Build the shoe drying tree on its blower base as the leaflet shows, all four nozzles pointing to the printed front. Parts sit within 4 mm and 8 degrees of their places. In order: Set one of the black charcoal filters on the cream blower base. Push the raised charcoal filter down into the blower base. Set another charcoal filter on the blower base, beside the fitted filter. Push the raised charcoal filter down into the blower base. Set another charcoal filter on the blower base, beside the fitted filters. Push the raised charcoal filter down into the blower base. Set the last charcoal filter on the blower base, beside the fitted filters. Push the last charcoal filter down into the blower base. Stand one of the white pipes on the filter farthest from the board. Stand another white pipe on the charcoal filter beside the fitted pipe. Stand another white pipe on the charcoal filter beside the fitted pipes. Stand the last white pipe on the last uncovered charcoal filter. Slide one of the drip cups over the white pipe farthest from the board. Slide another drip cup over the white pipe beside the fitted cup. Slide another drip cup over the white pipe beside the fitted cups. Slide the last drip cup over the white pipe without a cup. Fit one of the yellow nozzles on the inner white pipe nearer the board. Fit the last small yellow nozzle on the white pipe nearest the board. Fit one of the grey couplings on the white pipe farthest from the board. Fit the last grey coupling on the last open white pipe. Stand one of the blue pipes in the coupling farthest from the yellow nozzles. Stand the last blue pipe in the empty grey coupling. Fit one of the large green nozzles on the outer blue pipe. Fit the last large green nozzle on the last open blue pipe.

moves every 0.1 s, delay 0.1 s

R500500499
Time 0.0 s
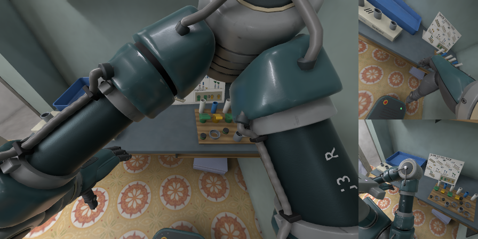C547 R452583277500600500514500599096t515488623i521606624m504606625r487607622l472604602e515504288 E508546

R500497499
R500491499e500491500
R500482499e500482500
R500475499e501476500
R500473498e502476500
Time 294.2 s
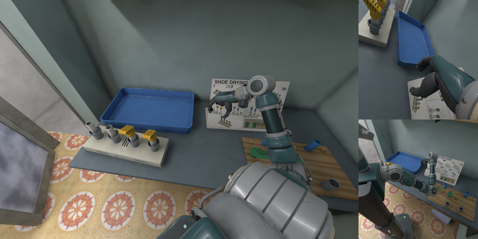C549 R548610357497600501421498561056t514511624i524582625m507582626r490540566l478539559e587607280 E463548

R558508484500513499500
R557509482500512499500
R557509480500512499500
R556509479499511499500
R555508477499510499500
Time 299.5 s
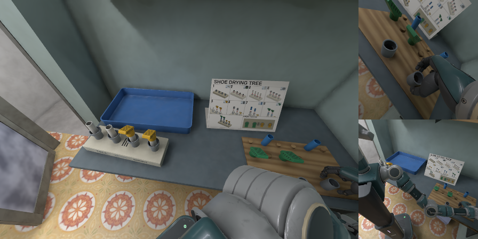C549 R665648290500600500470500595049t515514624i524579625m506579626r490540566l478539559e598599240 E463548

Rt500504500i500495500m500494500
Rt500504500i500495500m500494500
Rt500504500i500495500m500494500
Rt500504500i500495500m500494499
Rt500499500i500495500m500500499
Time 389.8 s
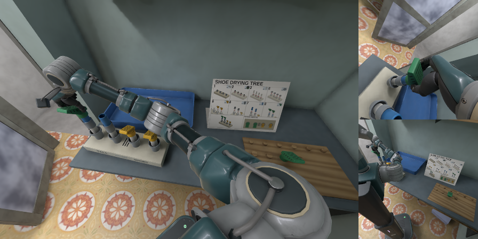C549 R389595349504598519402500521041t515519624i523575625m506575625r490543556l478542551e484578318 E463548

hold
hold
Rt503522495i499488498m499489497
Rt501508499i500496499m500496499
Rt500499500i500501500m500501500
Rt500499500i500501500
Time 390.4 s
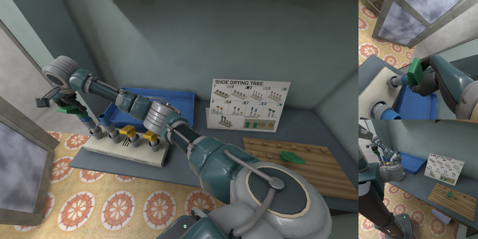C549 R388595349504598519402500521043t515518624i524576625m506575625r490543556l478542551e484577318 E463548

Rt500499500i500502500m500502500
Rt500498500i500502500m500502500
Rt500494500i500506500m500506500r500499501l500499501
R500500498t500492500i500508500m500508500r500499502
Rt500494500i500505500m500505500r500498506l501498505
Rr500499504l501499504
R500497498r500499506
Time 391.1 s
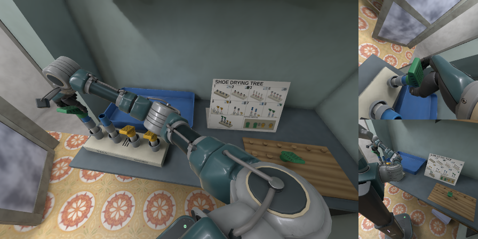C549 R388595348504598519402500521060t515509625i524585625m506584625r490542558l478540553e484578318 E463548

R500486498r500499505l501499504
R502473498l501499504
R508460498
R518456498t500501500r500500501
R534464499
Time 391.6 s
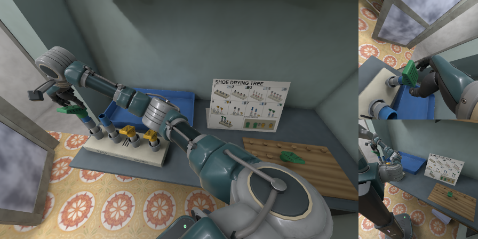C549 R390586348504598519402500521061t515508625i524585625m506584625r490540565l479539559e483573319 E463548

R548478499500501501500
R557494500499502501500
R559504500497503502500
R558512499496504502500e550525511
R557516499496505502500
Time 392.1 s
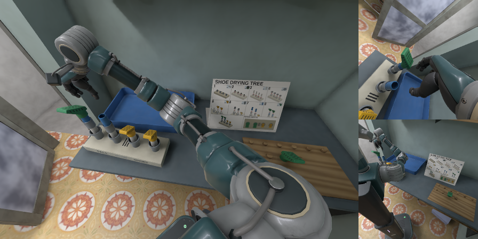C549 R415577348502598518403497524060t515509625i524585625m506584625r490540566l479539559e504580328 E463548

R556519499496506502500
R556520499495506503500
R556520499495506503500
R557519500495506503500
R557519499496506503500
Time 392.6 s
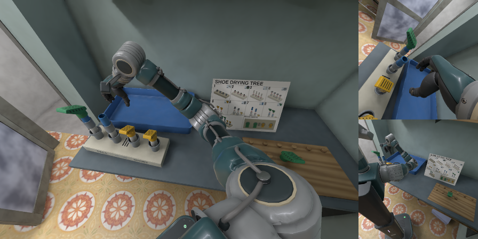C549 R440585348498599512406494533060t515509625i524585625m506584625r490540566l479539559e526590327 E463548

R557519499496506503500
R556519499497505503500
R556518499497504502500
R556518498498502501500
R556518498499501501500e561499466
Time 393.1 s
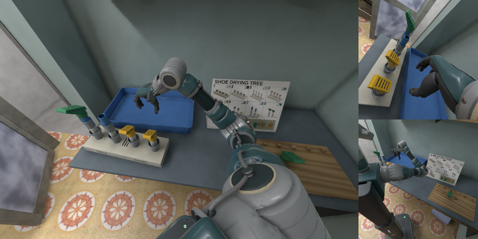C549 R471595348493600506410491542060t515509625i524585625m506584625r490540566l479539559e563597316 E463548

R557518498e556499461
R557518497500499499500e548501458
R557518496501497498500e539506456
R556518496502496498500e528512454
R557518496503495497500e520516454
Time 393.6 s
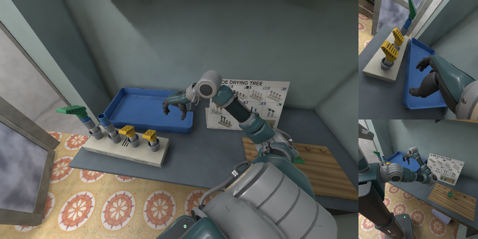C549 R496603347492600506409491540060t515509625i524585625m506584625r490540566l479539559e583598299 E463548

R557517495504494496500e514516456
R557517494504492495500
R557516493504492495500
R558515491504492495500
R558514489504492495500
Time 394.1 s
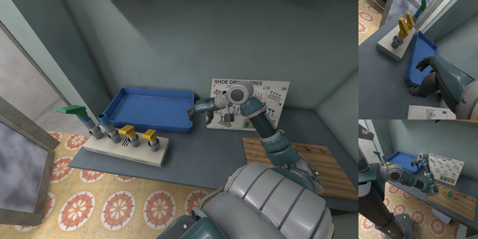C549 R527611345497599513404494527060t515509625i524585625m506584625r490540566l479539559e591605274 E463548

R557513488504492496500
R557512488504492496500
R557512487503493496500
R557511487502494496500
R556511486501496498500
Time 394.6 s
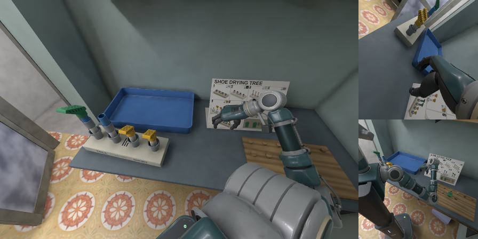C549 R554616341501598519401498515060t515509625i524585625m506584625r490540566l479539559e593606261 E463548

R556510486501497498500
R556510485e509489480
R556509485e514482481
R557508485e512483485
R557508486e509487492
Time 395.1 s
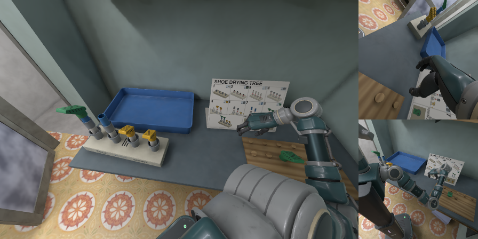C549 R582621335502598521400500510060t515509625i524585625m506584625r490540566l479539559e597603250 E463548

R556508486
R555508486
R555507485500501499500
R555507485
R552506486
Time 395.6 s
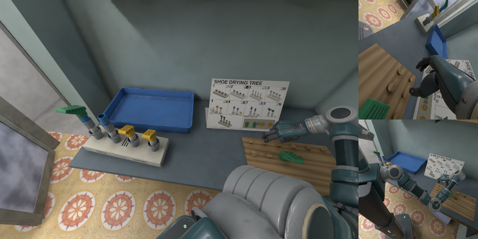C549 R614625327501598521401499510060t515509625i524585625m506584625r490540566l479539559e602595248 E463548

R548507488
R540510490
R531514492
R517517495
R506518498
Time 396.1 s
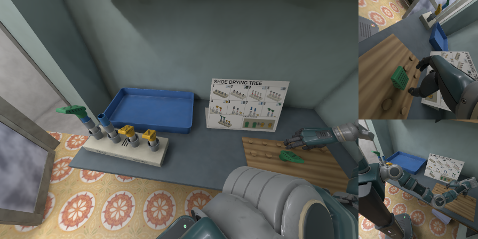C549 R635630322501598521401499510060t515509625i524585625m506584625r490540566l479539559e605589253 E463548

R500512500
R499504500500500499500
hold
hold
R498500500
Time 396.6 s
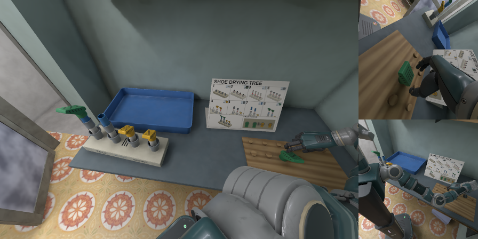C549 R636634322502598521401500510060t515509625i524585625m506584625r490540566l479539559e605590254 E463548

hold
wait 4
R496499501
hold
hold
hold
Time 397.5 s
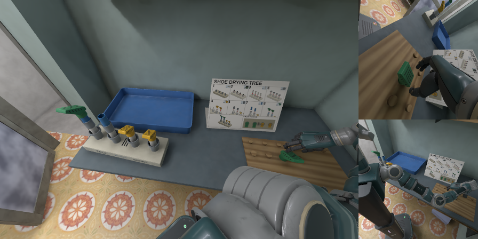C549 R636634322502598521401500510060t515509625i524585625m506584625r490540566l479539559e604590254 E463548

R497508499
R496517499
R496523499
R497523500
R498519500
R498514500
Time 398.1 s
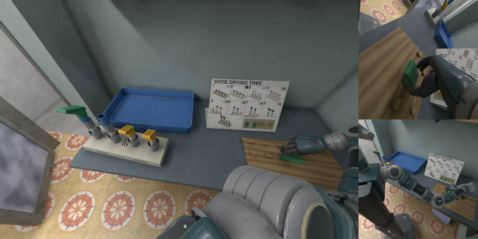C549 R635643322502598521401500510060t515509625i524585625m506584625r490540566l479539559e603593254 E463548

R498507500
hold
hold
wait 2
Rt500505500i500495500m500495500
hold
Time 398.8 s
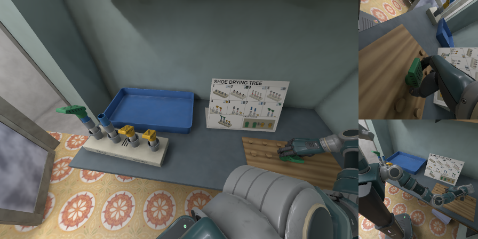C549 R635646322502598521401500510060t515509625i524584625m506584625r490540566l479539559e602594255 E463548

Ri500495500m500495500
Rt500504500i500495500m500495500
Rt500504500i500495500m500495500
Rt500504500i500495500m500495500
Rt500499500i500495500m500495500
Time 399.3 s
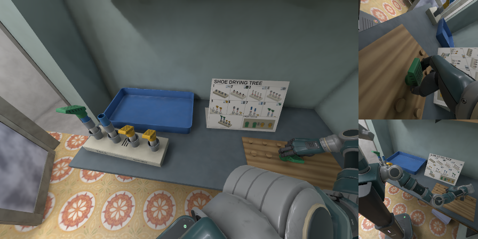C549 R635646322502598521401500510045t515515625i524576626m506576625r490540566l479539559e602594255 E463548

Rt500505499i500497499m500498499
Rt501517497i499493499m500494498r500500498l500501498
Rt502528494i499489498m499490497r500500497l501500497
R499496500t502529493i499487497m499488496l501500497
R498489500t502529493i499484497m499485496r500500497l501500497
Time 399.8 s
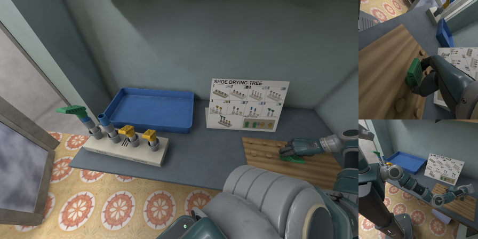C549 R635646322502598521401500510042t515517624i524575625m506574625r490540564l479539558e602594255 E463548

R497482501r500500497
R495477501l500500498
R486477505t503530492r500500497l500500498
R471479512
R457485518r500501497l500501498e494509495
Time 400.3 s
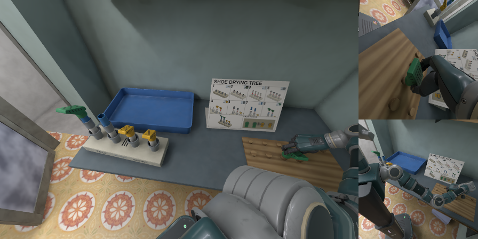C549 R633638322502598521401500510041t515517624i524574626m506574625r490540560l479539554e603593253 E463548

R448490522501500501500e492513497
R444493523501501501500
R443493524502501502500r500501499l500501499
R442493523503501502500
R442493523503502502500
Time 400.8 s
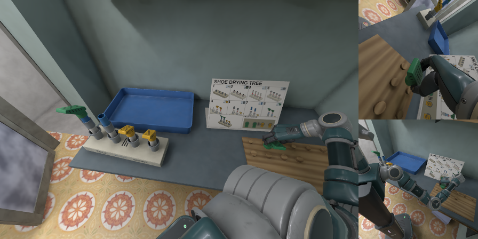C549 R609633332502598522401499511041t515517624i524574626m506574625r490541557l478540552e599600250 E463548

R442493521503502502500i498485496r500501499l500501499
R443492520504502502500
R442491519504501502500
R442490517504502502500
R441489515504502502500
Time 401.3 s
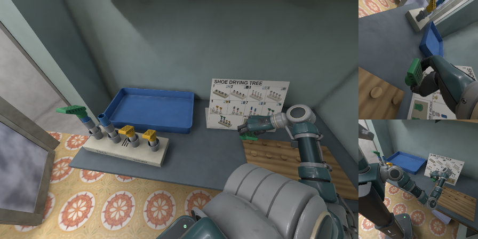C549 R580630343500596528401496514041t515517624i523574625m506574625r490542556l478542550e593607253 E463548

R442489514504502503500
R441488513504501503500
R441487512503501502500
R441486510503501501500
R441485509502502501500
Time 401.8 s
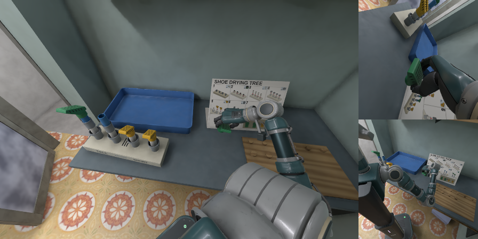C549 R551624350498594533402492517041t515517624i523574625m506574625r490542556l478542550e588612260 E463548

R441485508502501502500
R441485508
R441484507501501501500
R441483506
R440483504499500500500
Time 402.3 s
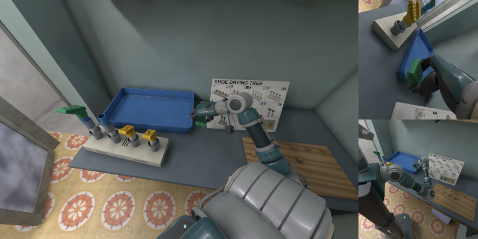C549 R522617354498593536402491519041t515517624i523574625m506574625r490542556l478542550e584612275 E463548

R440483504498500500500
R440482503498500500500
R441481502498500500500
R441481500497500499500e458494546
R441480499496500499500e449496542
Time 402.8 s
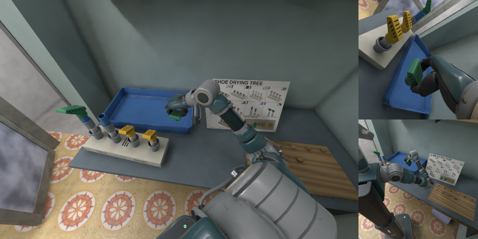C549 R490608357500594533402492520041t515517624i523574625m506574625r490542556l478542550e570606303 E463548

R440479498496499499500e443496538
R441479497497499499500e442494532
R442478494497499499500e440492527
R443477492496500499500e440489523
R444476490496500499500e440486519
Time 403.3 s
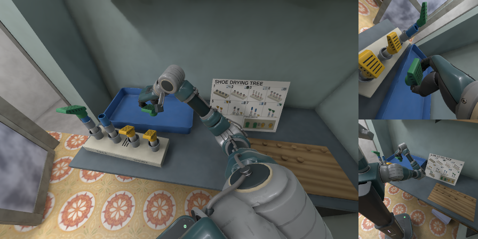C549 R464600356502596527402496521041t515517624i523574625m506574625r490542556l478542550e546604317 E463548

R445476488497500499500
R446475485498500499500
R447474483498500499500
R448474482
R451475483499500500500
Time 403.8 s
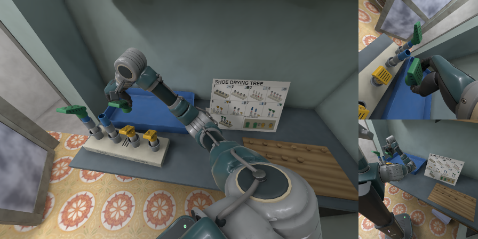C549 R437588350504598521402500522041t515517624i523574625m506574625r490542556l478542550e517595324 E463548

R456479484
R462484485
R471495488
R483507493
R493513497
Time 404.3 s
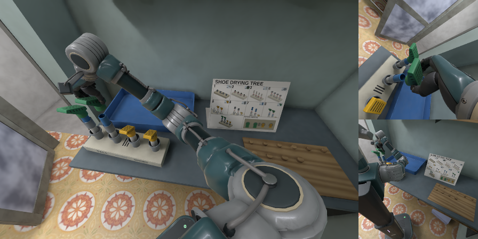C549 R416579344505598520402500522041t515517624i523574625m506574625r490542556l478542550e498585323 E463548

hold
hold
hold
Rt502530492m500486495r499501500
hold
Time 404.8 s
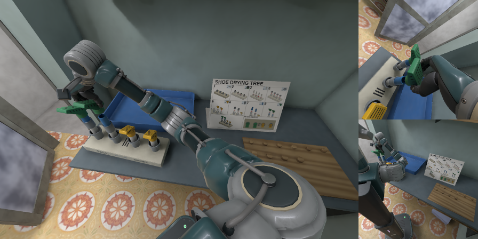C549 R414583343504598520402500522041t515517624i523574625m506574625r490543556l478542550e497587322 E463548

hold
hold
hold
R502500497
hold
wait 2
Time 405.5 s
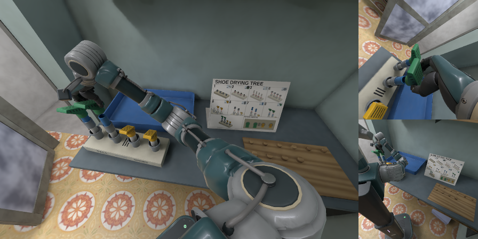C549 R415583343504598520402500522041t515517624i523574625m506573625r490543556l478542550e498587322 E463548

R500504497499499499500
R501508495
R501511495
R500511496499500500500
R500509497
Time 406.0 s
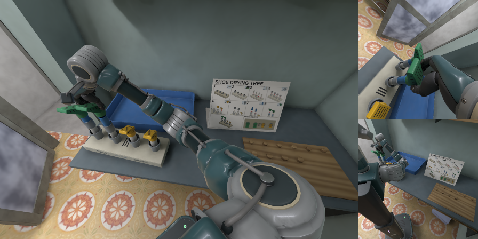C549 R415587342505598519402501521041t515517624i523574625m506573625r490543556l478542550e499590321 E463548

R500508498
R500508498
R500508499
R500509499
R500513500500500499500
